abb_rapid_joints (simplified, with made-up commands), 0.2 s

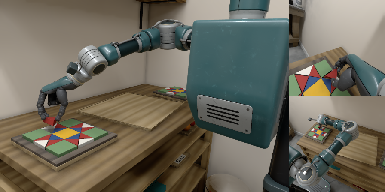R joints 100 10 -109 95 59 -43 71, 538 199 76, 2 16 -99, 81 58 11, 27, tips 15 25 124, 24 67 126, 6 66 125, -10 42 61, -21 40 55. Torso joints 639. Base. Camera -108 494 330, 64 -73 -26, -74 -67 5
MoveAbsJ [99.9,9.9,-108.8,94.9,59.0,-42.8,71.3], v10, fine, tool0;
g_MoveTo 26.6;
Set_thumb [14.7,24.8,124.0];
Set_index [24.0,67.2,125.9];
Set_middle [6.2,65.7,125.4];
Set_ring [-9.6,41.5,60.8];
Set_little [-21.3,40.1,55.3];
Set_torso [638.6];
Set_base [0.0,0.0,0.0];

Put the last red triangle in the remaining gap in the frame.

MoveAbsJ [98.4,9.0,-109.5,92.7,60.0,-38.8,68.0], v80, fine, tool0;
g_MoveTo 11.7;
Set_thumb [14.9,30.2,123.0];
Set_index [23.4,63.4,124.4];
Set_middle [6.4,63.2,124.2];
Set_ring [-9.7,41.4,61.3];
Set_little [-20.5,40.1,56.1];
Set_base [-0.1,0.0,0.0];
